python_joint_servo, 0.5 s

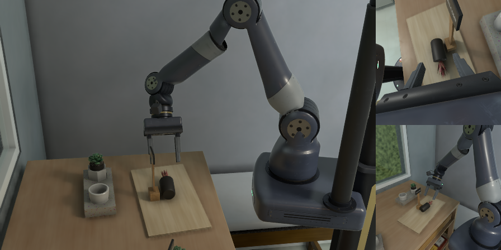R joints 4 35 96 37 68 47, 438 99 956, -18 57 -81, 95 32 2, 65. Torso joints 513. Camera 221 1263 1682, 11 -88 -46, -99 -14 2
arm.servo_j([0.065, 0.619, 1.680, 0.639, 1.186, 0.821])
arm.gripper.move(0.065)
torso.move(0.513)

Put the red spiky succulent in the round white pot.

arm.servo_j([0.064, 0.649, 1.708, 0.670, 1.149, 0.818])
